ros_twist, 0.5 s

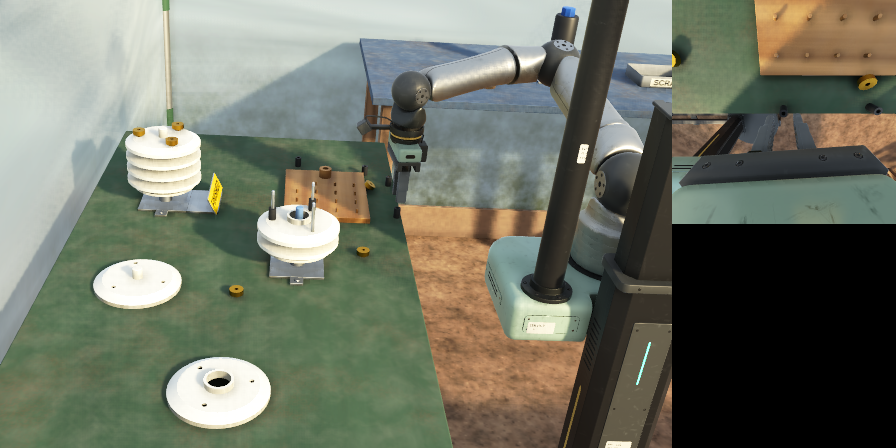R 252 380 57, 0 0 -100, 100 9 0, 26. Base. Camera -1235 608 774, 88 -6 -47, -3 -100 6

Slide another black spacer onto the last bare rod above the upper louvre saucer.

twist: {linear: {x: -0.001, y: 0.000, z: -0.018}, angular: {x: 0.00, y: 0.00, z: 0.00}}
gripper: {position: 0.026}
cmd_vel: {linear: {x: 0.000, y: 0.000}, angular: {z: 0.000}}
